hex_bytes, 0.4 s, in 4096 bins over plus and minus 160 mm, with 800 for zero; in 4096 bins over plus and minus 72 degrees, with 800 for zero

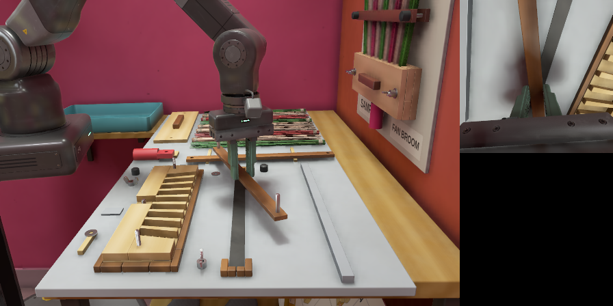R 13 284 679, 0 100 0, -95 0 -30, 21. Base. Camera 349, -1 34 94, 100 4 0

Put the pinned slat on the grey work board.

A899288677FF8039CFFFF800800800
